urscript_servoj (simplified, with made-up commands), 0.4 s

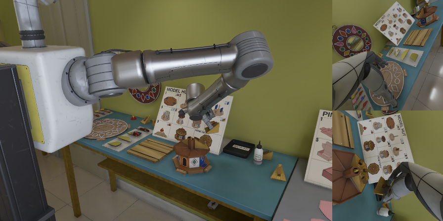R joints 77 78 -114 124 10 -49 70, 605 -347 195, 23 -41 -88, 88 47 1, 0, tips 18 41 122, 20 63 123, 7 48 67, -11 47 60. L joints 98 100 -134 129 56 -14 30, 498 402 223, 0 0 -100, -82 58 0, 104, tips 9 10 133, 25 -112 135, 6 -113 135, -11 -113 131. Torso joints 777. Base. Camera -396 -705 650, 81 48 -33, 50 -86 -3
right: servoj([1.3523, 1.3689, -1.9860, 2.1580, 0.1726, -0.8587, 1.2247])
right: rq_move(255)
right: set_thumb([0.018, 0.041, 0.122])
right: set_index([0.020, 0.063, 0.123])
right: set_middle([0.007, 0.048, 0.067])
right: set_ring([-0.011, 0.047, 0.060])
left: servoj([1.7078, 1.7478, -2.3391, 2.2571, 0.9772, -0.2398, 0.5291])
left: rq_move(0)
left: set_thumb([0.009, 0.010, 0.133])
left: set_index([0.025, -0.112, 0.135])
left: set_middle([0.006, -0.113, 0.135])
left: set_ring([-0.011, -0.113, 0.131])
set_torso([0.777])
set_base([0.000, 0.000, 0.0000])

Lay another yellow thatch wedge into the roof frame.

right: servoj([1.4430, 1.0287, -1.8927, 2.2661, 0.5480, -1.5065, 1.5799])
right: rq_move(254)
right: set_thumb([0.019, 0.048, 0.119])
right: set_index([0.021, 0.056, 0.120])
left: servoj([1.7253, 1.7527, -2.3466, 2.2619, 1.0029, -0.2468, 0.5091])
set_torso([0.774])
